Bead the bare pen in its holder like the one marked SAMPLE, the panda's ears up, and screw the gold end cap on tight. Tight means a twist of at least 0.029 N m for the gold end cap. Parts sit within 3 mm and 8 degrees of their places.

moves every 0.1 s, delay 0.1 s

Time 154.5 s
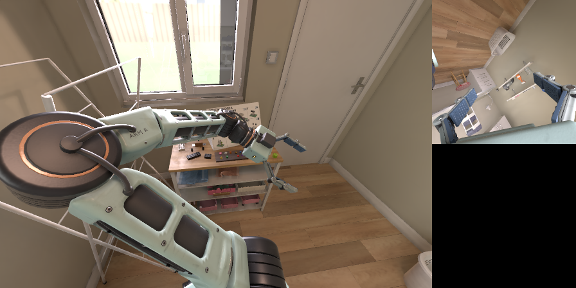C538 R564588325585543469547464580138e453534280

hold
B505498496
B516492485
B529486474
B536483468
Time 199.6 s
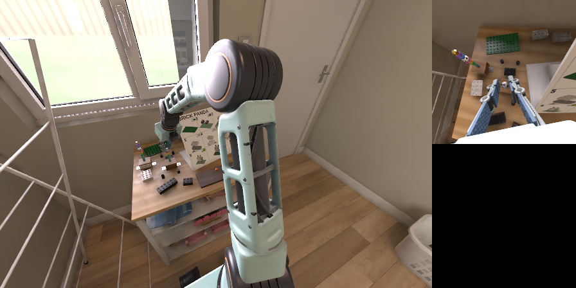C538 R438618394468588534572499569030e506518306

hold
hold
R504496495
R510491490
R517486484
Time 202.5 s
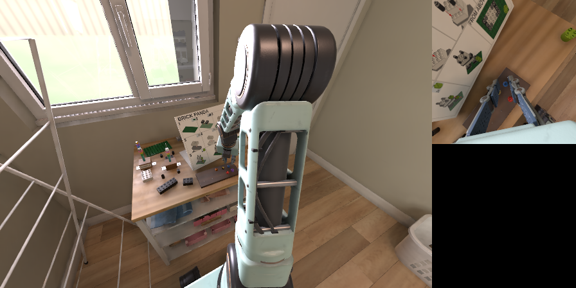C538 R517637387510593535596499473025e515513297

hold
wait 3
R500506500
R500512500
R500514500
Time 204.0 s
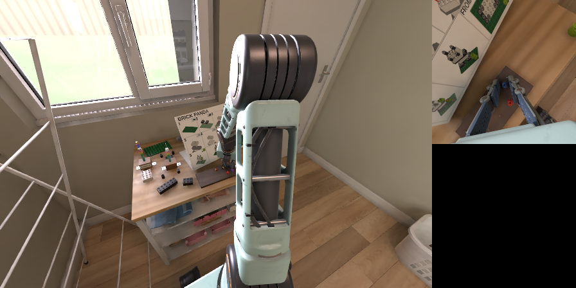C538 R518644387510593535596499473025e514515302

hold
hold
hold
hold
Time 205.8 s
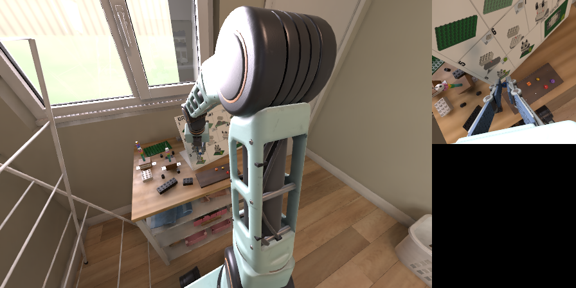C538 R478618387498593537600499506014e510511291

R452474505500489501500
R453474507500490501500
R451476509500491501500
R451481509500492500500
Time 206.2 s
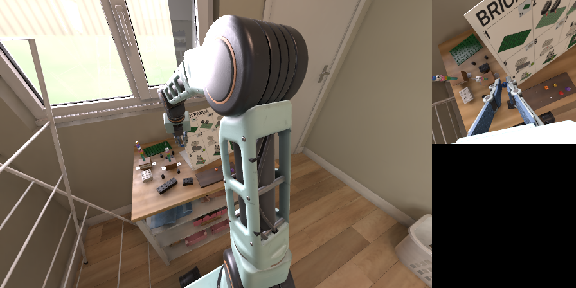C538 R457607390493593536598499522014e506513294

R458489508500493500500
R467495506501494501500
R479499504e496506511
R487499502501498501500
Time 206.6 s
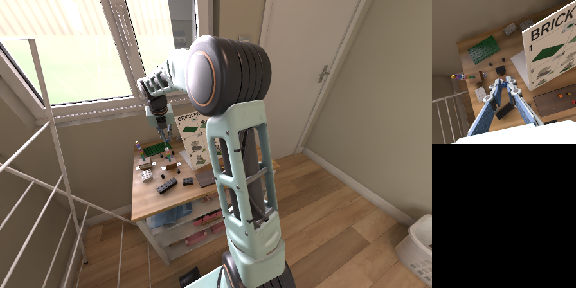C538 R440603394489593535595499531014e501517302

R493500502500499500500
R496500500500499500500
hold
R500500500
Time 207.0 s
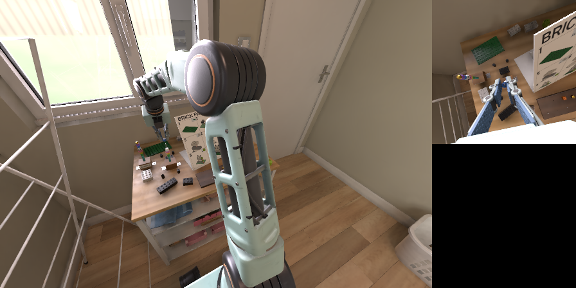C538 R437603394489593535594499533014e500518304

hold
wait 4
R500505500
R500509500
R500510500
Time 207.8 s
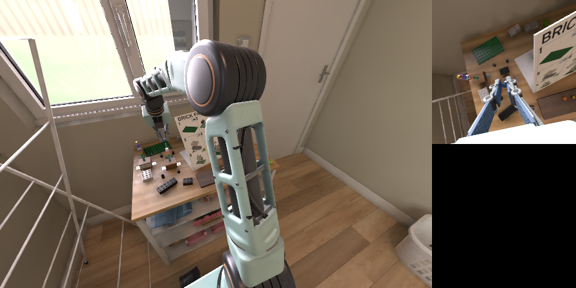C538 R437604394489593535594499533014e500518304

R500507500
R500505500
R500504500
R499503500
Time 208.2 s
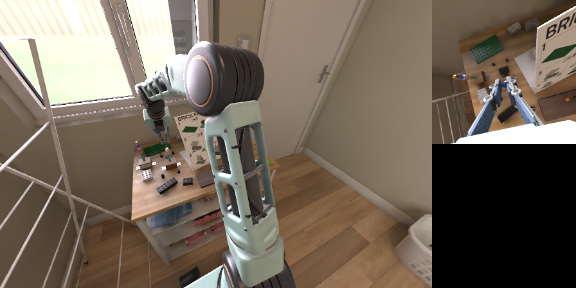C538 R437607394489593535594499533014e500518305

hold
R500500500
hold
hold
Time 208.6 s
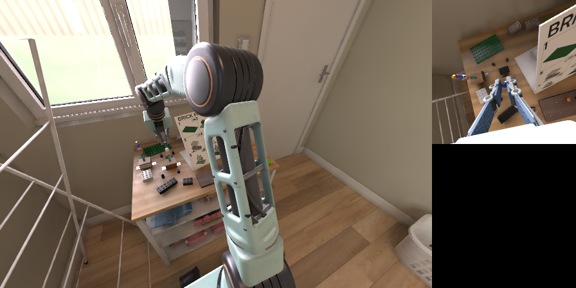C538 R437607394489593535594499533014e499518305

hold
hold
R500506500
R500511500
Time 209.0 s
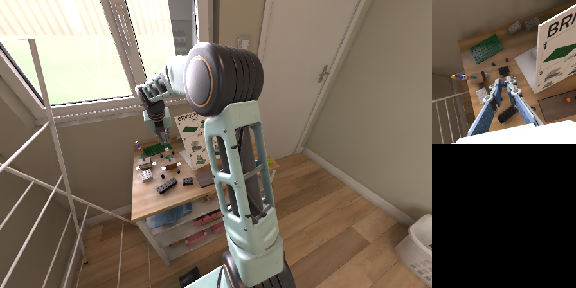C538 R437607394489593535594499533014e499519305

R500514500
R500512500
R500508500
R501505500500500500512
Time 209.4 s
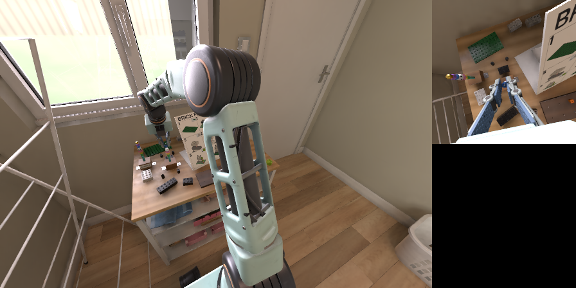C538 R437612394489593535594499533014e499519306

hold
hold
R500500500
hold
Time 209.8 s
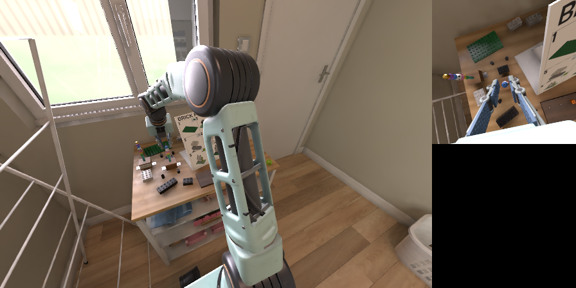C538 R437614394489593535594499533026e499519306

hold
R502496494
R505491487
R509486479
R514486475500501500497
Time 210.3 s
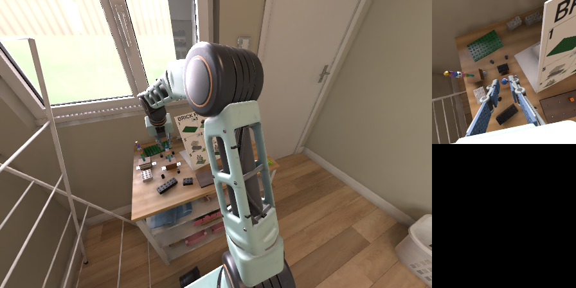C538 R438612392488593535594499533026e500518304

R526494481500504500500
R539505491499507499500
R548513497499509499500
R550515499499510500500
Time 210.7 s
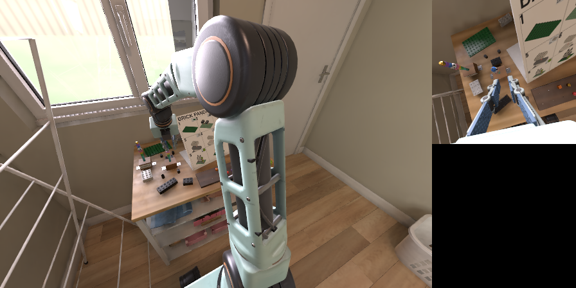C538 R449610384490593536596499528023e505513293

R550515499499510500500
R550516500499510500500
R551516500500510499500
R551516500500510499500
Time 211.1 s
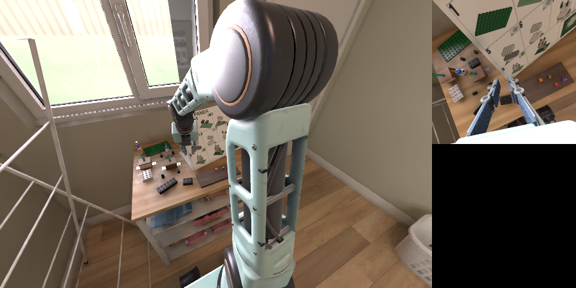C538 R471616383495593536599500513023e509511288

R550515499500510500500
R550515499500510500500
R551516500499510499500
R550517500499510499500
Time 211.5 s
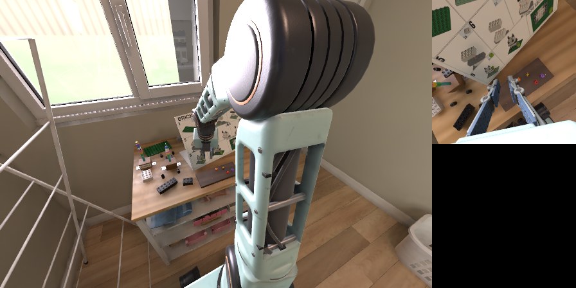C538 R492623382500593537600500499023e512510285

R548519499500510500500
R545520499500509500500
R537517500500508499500
R526513500500506499500
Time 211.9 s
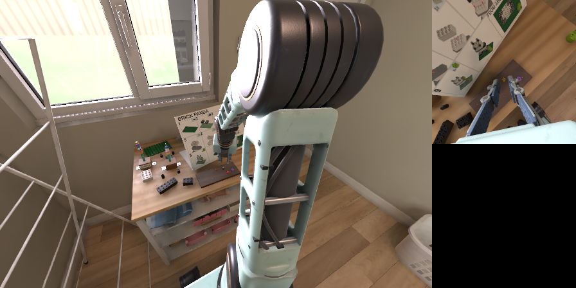C538 R515632381506593535599500483023e516511289

R516509499
R510506500500502500500
R505502500
R502501500500501499500
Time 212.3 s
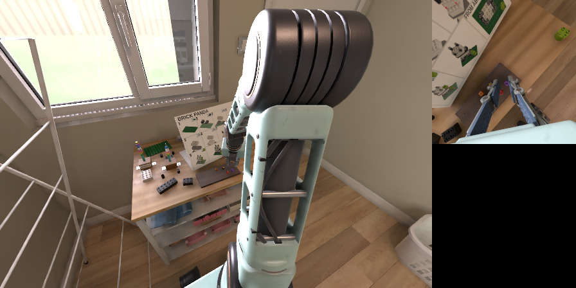C538 R521635380508593535598500478023e516511291

hold
R500500500500500500500
hold
hold
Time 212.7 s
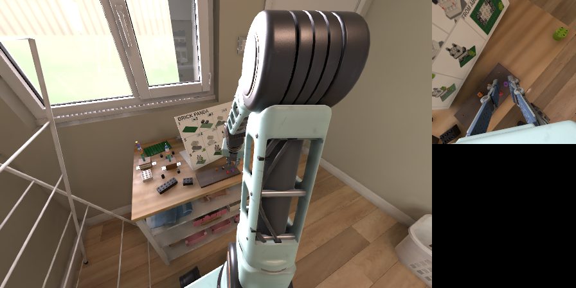C538 R522636380508593535597500478023e516511291

hold
hold
hold
R500506500500497500500
R500512500500494500500
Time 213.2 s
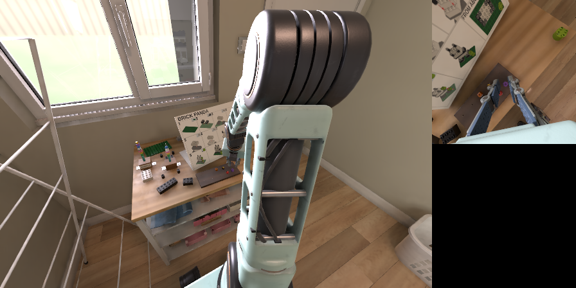C538 R522636380508593535598500478023e516511291

R500515500500495500500
R500513500
R500510500500499500500
R500506500
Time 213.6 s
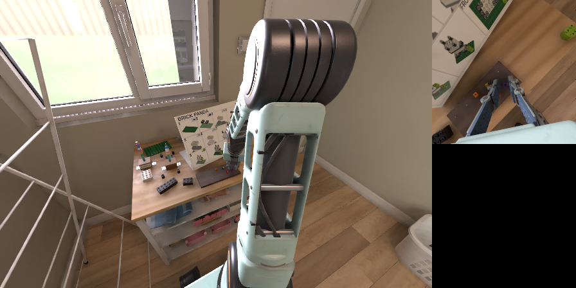C538 R522641380506593536599500484023e517513295

R500503500
hold
hold
R500499500500500500486
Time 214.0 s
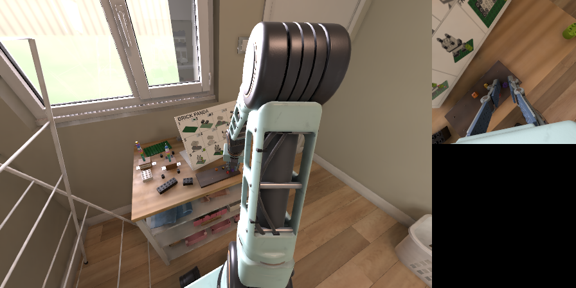C538 R522643380506593536599500484023e517513296

hold
R500500500
hold
hold
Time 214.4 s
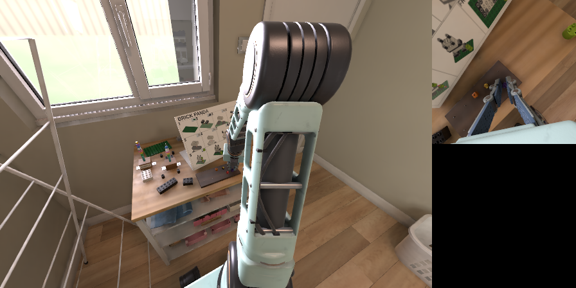C538 R522642380506593536599500484014e517513296

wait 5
R500493499
R499484500
R491475501500499500500
R481470503500497500500
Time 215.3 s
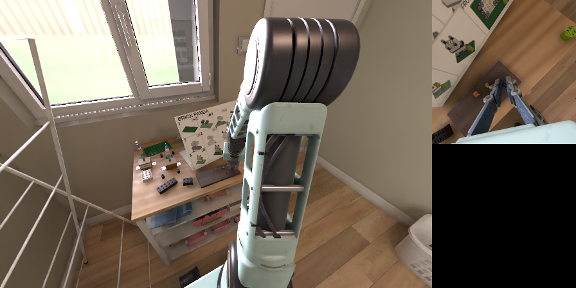C538 R522639380506593536599500484014e517512293

R468471505500494500500
R458475506500492500500
R453478506500492500500
R452478506500492500500
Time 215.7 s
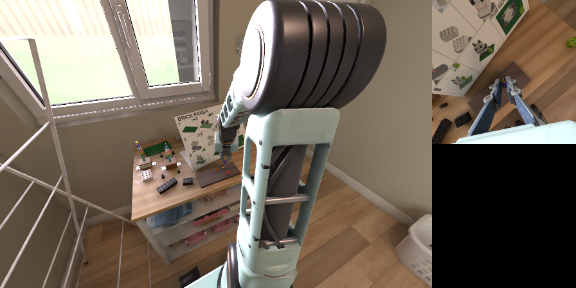C538 R509627382503593536600499492014e515510287

R452478507500492500500
R453479507500492501500
R452478506500492501500
R453478506500492501500
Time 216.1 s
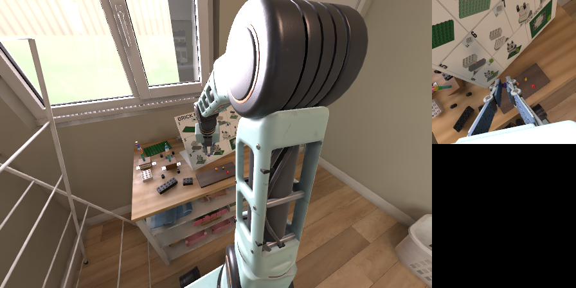C538 R489618386499593536600499504014e512510287

R453478506500492500500
R452479507500491500500e495504513
R451479507500492501500
R453481507500493501500
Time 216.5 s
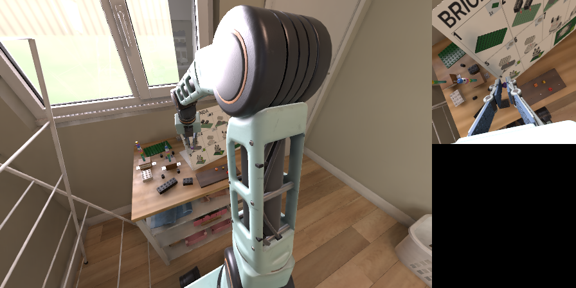C538 R466607390495593535598499517014e508512293

R452484506500492501500
R453488506501492500500
R461493506501493500500
R470497504501495501500
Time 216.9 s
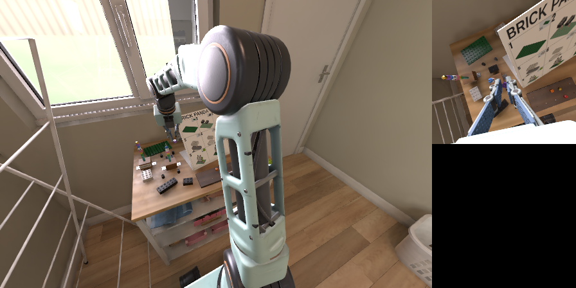C538 R448601393491593535596499527014e504515299

R481499503500497501500
R489500501500498501500
R494500501
R497500500500499500500
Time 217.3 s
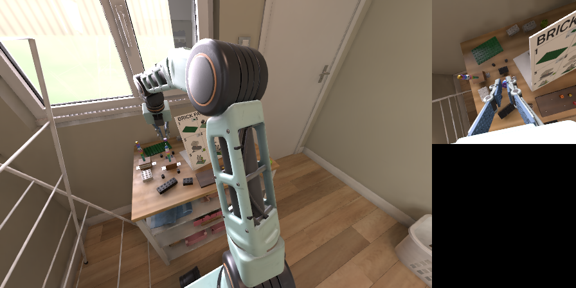C538 R438600394489593534595499532014e500518304

hold
hold
hold
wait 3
R500506501
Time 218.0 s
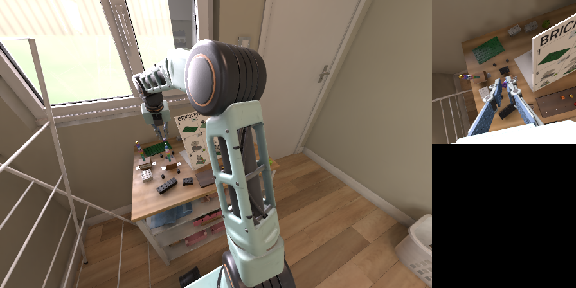C538 R437600394489593534594499533014e500518304

R500511501
R500511500
R500508500
R500506500
